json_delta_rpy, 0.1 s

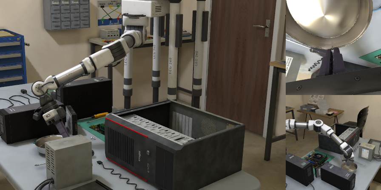R 849 131 69, -13 52 -84, -87 -47 -15, 5. Base. Camera 1935 1401 731, -75 -60 -28, -63 78 1

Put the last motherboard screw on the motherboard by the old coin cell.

{"arm": {"position": {"x": -18.9, "y": -1.4, "z": 5.1}, "rotation": {"roll": -2.2, "pitch": -5.5, "yaw": 4.7}, "grip": 0.06}}
